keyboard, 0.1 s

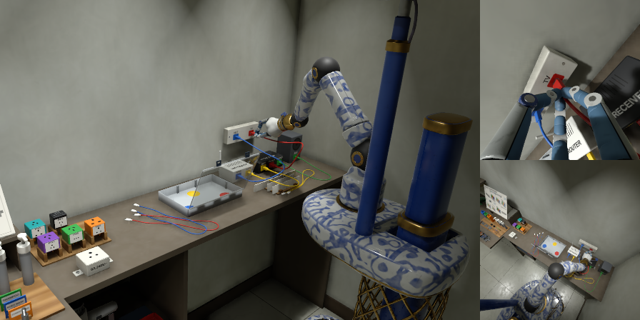R 115 587 1872, -63 47 61, 33 88 -34, 0, tips 0 -5 146, 8 6 147, -9 5 147. Base. Camera 1556, 2 36 93, 100 -5 0

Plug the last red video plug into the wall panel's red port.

> a1 w2 x1
